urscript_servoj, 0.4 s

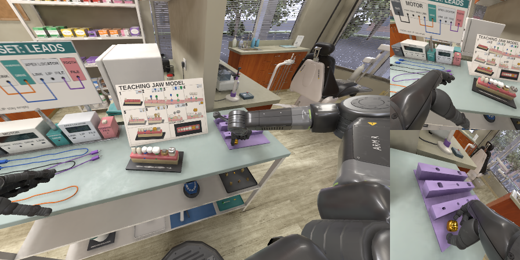R joints 108 63 -124 112 54 -83 117, 454 -399 22, 0 0 -100, 49 -87 0, 23, tips 15 20 124, 15 73 125, 7 43 74, -10 40 66, -21 39 60. L joints 85 104 -82 140 80 -35 74, 356 266 172, 18 -68 -71, -97 -26 0, 96, tips 15 12 123, 21 -106 124, 4 -106 125, -13 -107 122, -28 -104 102. Torso joints 293. Base. Head -21 39. Camera 90 -30 511, 70 -27 -66, -35 -94 1
servoj([1.8887, 1.0962, -2.1695, 1.9485, 0.9455, -1.4506, 2.0362]) # right
rq_move(194) # right
set_thumb([0.015, 0.020, 0.124]) # right
set_index([0.015, 0.073, 0.125]) # right
set_middle([0.007, 0.043, 0.074]) # right
set_ring([-0.010, 0.040, 0.066]) # right
set_little([-0.021, 0.039, 0.060]) # right
servoj([1.4888, 1.8187, -1.4334, 2.4522, 1.3941, -0.6034, 1.2849]) # left
rq_move(0) # left
set_thumb([0.015, 0.012, 0.123]) # left
set_index([0.021, -0.106, 0.124]) # left
set_middle([0.004, -0.106, 0.125]) # left
set_ring([-0.013, -0.107, 0.122]) # left
set_little([-0.028, -0.104, 0.102]) # left
set_torso([0.293])
set_base([0.000, 0.000, 0.0000])
set_head([-0.3591, 0.6882])

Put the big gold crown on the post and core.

servoj([1.8853, 1.0960, -2.1700, 1.9484, 0.9427, -1.4480, 2.0394]) # right
rq_move(209) # right
set_thumb([0.015, 0.024, 0.124]) # right
set_index([0.015, 0.069, 0.125]) # right
set_middle([0.007, 0.044, 0.073]) # right
